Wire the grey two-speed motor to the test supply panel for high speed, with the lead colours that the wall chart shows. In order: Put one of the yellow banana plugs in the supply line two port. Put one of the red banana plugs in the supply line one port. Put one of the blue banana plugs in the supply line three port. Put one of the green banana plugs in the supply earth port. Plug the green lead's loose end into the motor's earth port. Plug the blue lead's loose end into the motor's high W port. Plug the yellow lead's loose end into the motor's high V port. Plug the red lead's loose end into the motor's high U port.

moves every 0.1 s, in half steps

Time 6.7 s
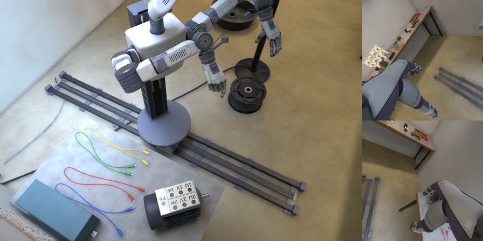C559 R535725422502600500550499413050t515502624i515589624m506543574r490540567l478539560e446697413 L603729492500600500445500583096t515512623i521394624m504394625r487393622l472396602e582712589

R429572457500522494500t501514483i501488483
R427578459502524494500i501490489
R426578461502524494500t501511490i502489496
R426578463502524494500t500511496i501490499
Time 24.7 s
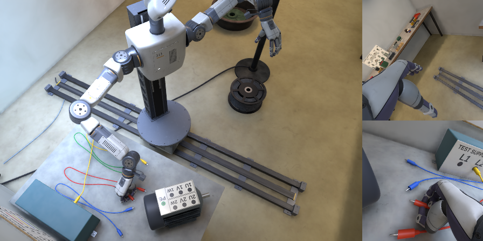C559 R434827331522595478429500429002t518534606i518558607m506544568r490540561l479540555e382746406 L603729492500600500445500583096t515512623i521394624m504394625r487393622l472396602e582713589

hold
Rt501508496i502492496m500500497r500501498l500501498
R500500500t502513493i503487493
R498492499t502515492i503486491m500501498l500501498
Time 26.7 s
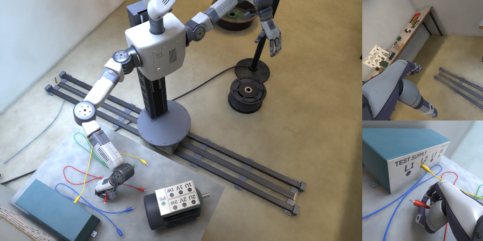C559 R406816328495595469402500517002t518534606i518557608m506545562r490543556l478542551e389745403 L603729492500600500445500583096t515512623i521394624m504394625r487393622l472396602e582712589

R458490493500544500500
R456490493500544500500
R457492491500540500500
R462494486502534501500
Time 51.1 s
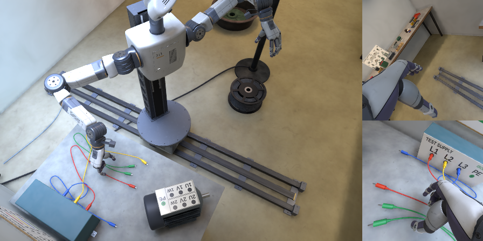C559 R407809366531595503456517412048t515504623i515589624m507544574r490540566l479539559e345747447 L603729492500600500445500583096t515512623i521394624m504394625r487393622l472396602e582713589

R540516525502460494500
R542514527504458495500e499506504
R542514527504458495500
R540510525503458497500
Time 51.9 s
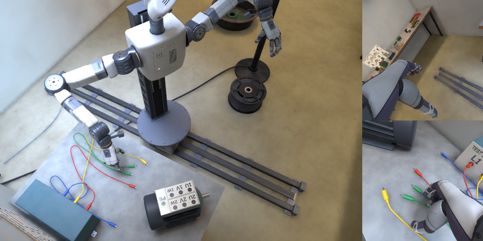C559 R421813376529593520504520402048t515504623i515589624m507544574r490540566l479539559e345747446 L603729492500600500445500583096t515512623i521394624m504394625r487393622l472396602e582713589

hold
R502500501500498500500
hold
hold
R498508499500498500500
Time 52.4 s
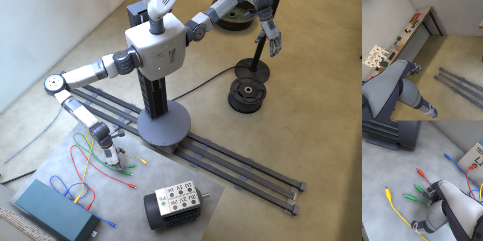C559 R421813376529593522507520402048t515504623i515589624m507544574r490540566l479539559e346747445 L603729492500600500445500583096t515512623i521394624m504394625r487393622l472396602e582713589

R498516499500496500500
R498526499500494500500
R499530498
R498526493
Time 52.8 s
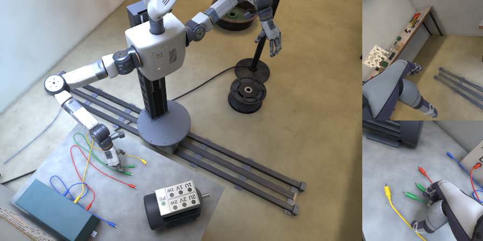C559 R421817376528593522510520403048t515504623i515589624m507544574r490540566l479539559e346747444 L603729492500600500445500583096t515512623i521394624m504394625r487393622l472396602e582713589

R498518485
R499506477
R497496474t500502498i500496496
R497482482t501508492i501488484
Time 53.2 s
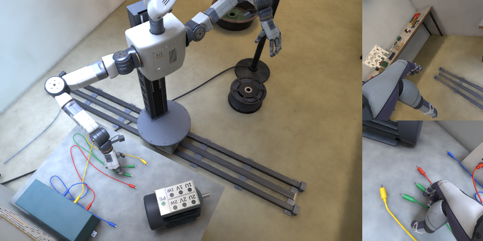C559 R421819372528593522510521403046t515504623i515588623m507544574r490540566l479539559e347746441 L603729492500600500445500583096t515512623i521394624m504394625r487393622l472396602e582713589

R499474491t501512484
R502474499498500499500t501511486i502491489
R504482501496500499500t501509490i502491497
R506488500494500498500t501509496i502489499
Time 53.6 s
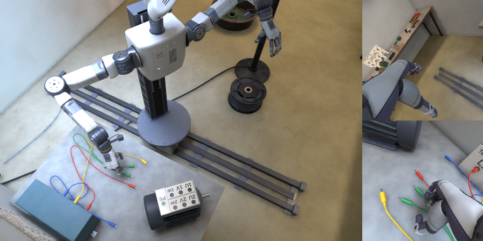C559 R421815371529593521510519402026t516518608i517574608m507544574r490540566l479539559e347746442 L603729492500600500445500583096t515512623i521394624m504394625r487393622l472396602e582713589

R507490498492500500500t501511499i500495500
R509490499492500500500i500495500
R508492500492500500500t499500500i500497499m500500499
R509498499492500500500i500497500m499500500
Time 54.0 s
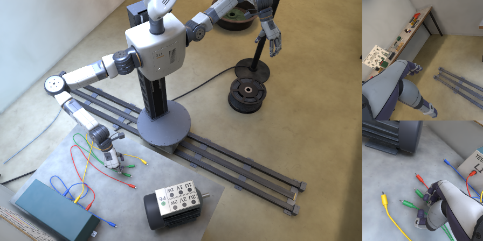C559 R422813371529594516510514402012t517528607i517566608m507544574r490540566l479539559e347746443 L603729492500600500445500583096t515512623i521394624m504394625r487393622l472396602e582713589

R509504499492500500500t500499500i500499500
R506516500488500498500t501503500
R506522500484500497500t501504500e498508508
R504524501484500497500t501505498i501495498m500500499r500500499l500500499
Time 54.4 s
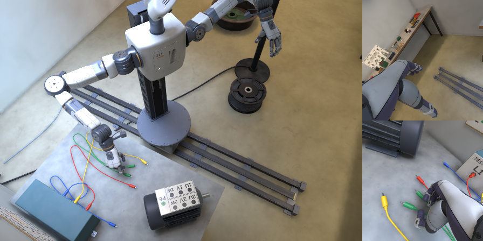C559 R424816370530595509510506401012t517528607i517565608m506544574r490540566l479539559e346747444 L603729492500600500445500583096t515512623i521394624m504394625r487393622l472396602e582713589

R504520501486500498500t500501500i500499500m501500500r500500501l500500501
Ri500501500
Rm500500501l500500501
hold
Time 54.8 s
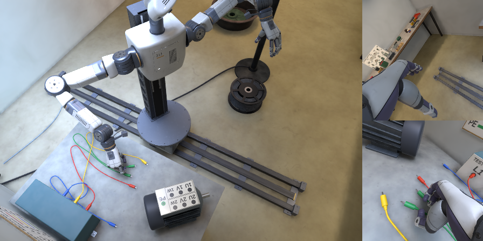C559 R424818370531595503510500400011t517529606i518565607m506543574r490540566l479539560e346747444 L603729492500600500445500583096t515512623i521394624m504394625r487393622l472396602e582713589

hold
R506504502
R514510502
R526520504
R533524502500498500500
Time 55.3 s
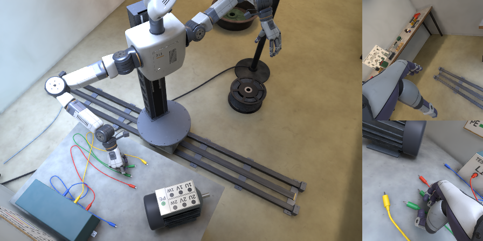C559 R427820371531595503510500400011t517529607i518565607m506543574r490540566l479539560e347747442 L603729492500600500445500583096t515512623i521394624m504394625r487393622l472396602e582713589

R529528502
R520528502
R510526503
R504522501
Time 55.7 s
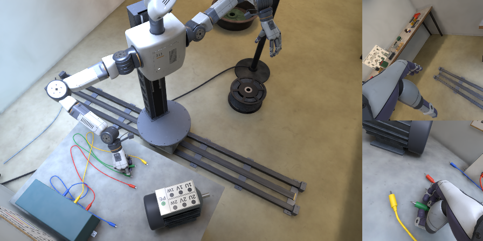C559 R431825371531595504511500401011t517529607i518565607m506543574r490540566l479539560e350746436 L603729492500600500445500583096t515512623i521394624m504394625r487393622l472396602e582713589

R500514500
hold
hold
Rt500505500i500495500
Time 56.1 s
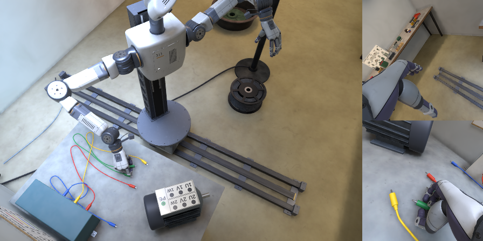C559 R431826371531595504511500401011t517529606i518565607m506543574r490540566l479539560e351746436 L603729492500600500445500583096t515512623i521394624m504394625r487393622l472396602e582713589

hold
hold
Ri501495501
R498504499t500501501
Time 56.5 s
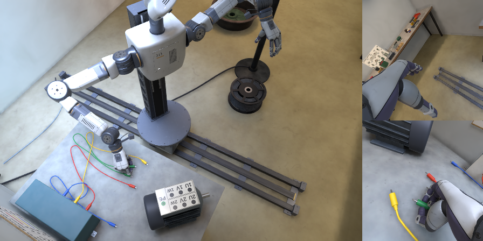C559 R431826371531595503511500401004t518533606i518561607m506543574r490540566l479539560e351746436 L603729492500600500445500583096t515512623i521394624m504394625r487393622l472396602e582713589

Rt500496501i500498501
Rt500500499i500499499m500500499r500500499l500500499
Rt500503497i500496497m500500497r500500497l500500497
Rt501507497i501495497l501500497
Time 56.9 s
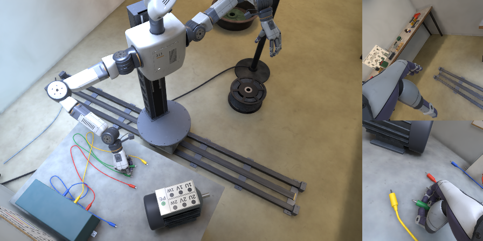C559 R431827371531595503511500401004t518533605i518559607m506543573r490540565l479539559e351746436 L603729492500600500445500583096t515512623i521394624m504394625r487393622l472396602e582713589

Rm500500497r500500497
Rt500506498i501494498m500500497r500500497l501501497
Rm500500497
Rt500506498i501493498m500500497r499500497
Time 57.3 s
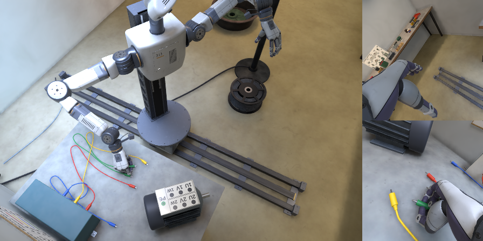C559 R431827371531595503511500401002t518534605i519558607m506544569r491540562l479540555e351746436 L603729492500600500445500583096t515512623i521394624m504394625r487393622l472396602e582713589

Rt500507498m500500497r499500497l500500498
R498500499t501511495i502489495m500500497l500500498
R498496499t502515492i503486492m500500497r500501497l500500498
R496486501500504500500i503485491m500500497l500501498
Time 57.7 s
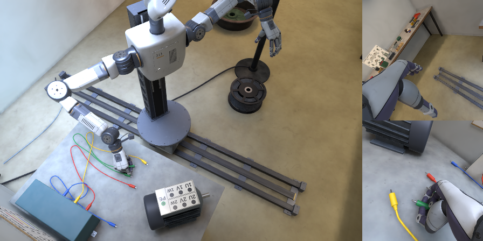C559 R431826371531595503511500401001t518535605i518558607m506544566r490540559l479540553e351746436 L603729492500600500445500583096t515512623i521394624m504394625r487393622l472396602e582713589

R491476503500508500500t501512494i502488494r500501498
R479470506500514500500t501507497i502493497m500501498r500501498
R466474508500524500500i501493497l500501499
R453478509500532500500r500501499
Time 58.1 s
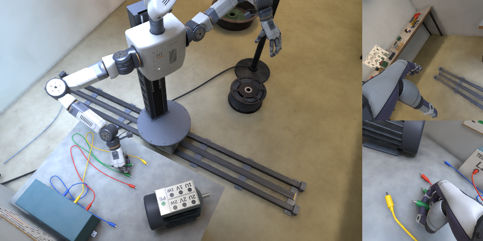C559 R427822372531595501502500400002t518535606i519558608m506544563r490542556l478541551e348747441 L603729492500600500445500583096t515512623i521394624m504394625r487393622l472396602e582713589

R445484510500540500500r500502499
R441486509500542500500
R442488505500542500500
R441486501500542500500
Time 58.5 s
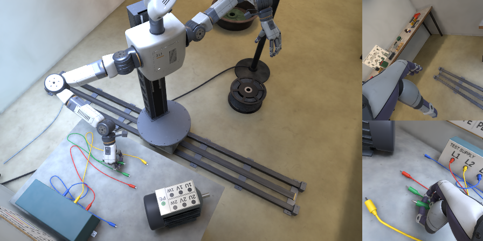C559 R416819373530595492475500403002t518535606i518558608m506545563r490543556l478542551e344748449 L603729492500600500445500583096t515512623i521394624m504394625r487393622l472396602e582713589

R440486498500544500500
R440486498500544500500
R441486495501544502500
R442488493501544502500
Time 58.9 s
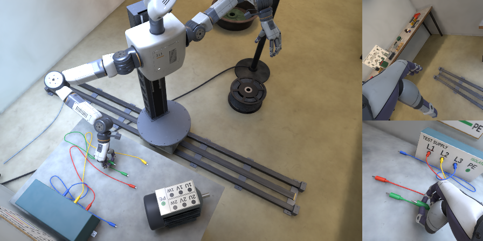C559 R405816372527595484448500415002t518535606i518558608m506545563r490543556l478542551e343749453 L603729492500600500445500583096t515512623i521394624m504394625r487393622l472396602e582713589

R442488491500542500500t501508496i502492495
R443490489500542500500t501507497i502493496e499506504
R443490487500542500500e500508500
R444490485500542500500e505506491
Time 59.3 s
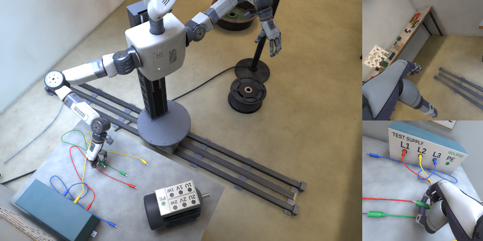C559 R393814370521595477426500433002t518534606i519558608m506545563r490543556l478542551e342750454 L603729492500600500445500583096t515512623i521394624m504394625r487393622l472396602e582713589

R445492483500542500500e506504487
R445492483501544502500
R445494481501542502500
R446494479500542500500
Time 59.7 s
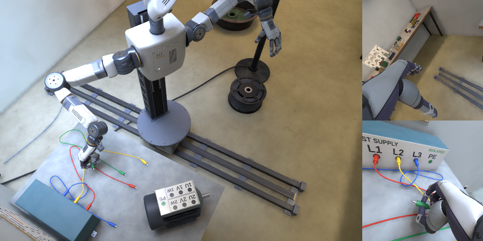C559 R382812367513595473410500457002t518534606i520558608m506545563r490543556l478542551e343750451 L603729492500600500445500583096t515512623i521394624m504394625r487393622l472396602e582713589

R446496479500542500500
R446496477500542500500
R447498475499542502500
R447500475500542500500
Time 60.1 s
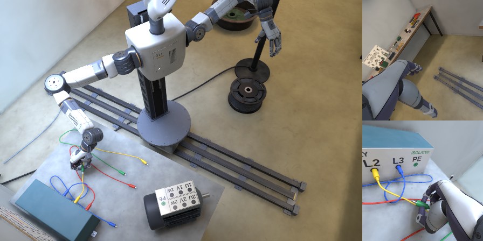C559 R371811362506595470401500483002t518534606i520558608m506545563r490543556l478542551e345748446 L603729492500600500445500583096t515512623i521394624m504394625r487393622l472396602e582713589

R447500475500542500500
R447502473500544500500
R448504472501544502500
R446506471501544502500
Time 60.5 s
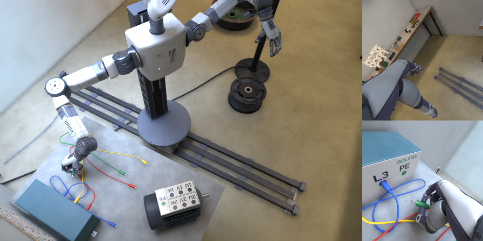C559 R361812357497595470401500512002t518534606i520558608m506545563r490543556l478542551e349746439 L603729492500600500445500583096t515512623i521394624m504394625r487393622l472396602e582713589

R448506472500542500500
R449506470500540500500
R453506469500534500500
R460504467500528500500
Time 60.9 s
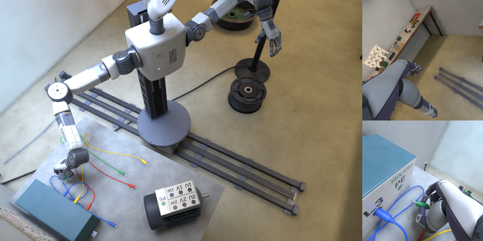C559 R351813351489595472407500538002t518534606i520558608m506545563r490543556l478542551e354744430 L603729492500600500445500583096t515512623i521394624m504394625r487393622l472396602e582713589

R470504470500520500500
R478502475
R487500481499504502500
R493500489
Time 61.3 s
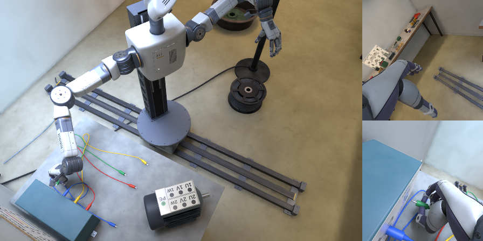C559 R346814346486595473411500546002t518534606i520558608m506545563r490543556l478542551e359743425 L603729492500600500445500583096t515512623i521394624m504394625r487393622l472396602e582713589

R497500495t502508497i500493496
hold
hold
hold
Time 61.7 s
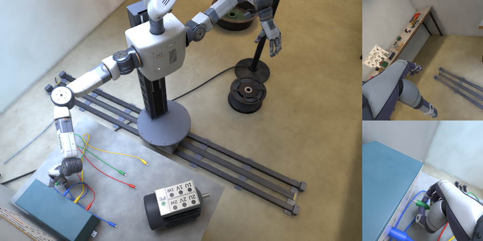C559 R345814346486595473411500547002t518534606i518558608m506545563r490543556l478542551e360743424 L603729492500600500445500583096t515512623i521394624m504394625r487393622l472396602e582713589

hold
R498498499
R499498498501498498500
R498498493502498499500
R497498491502498499500
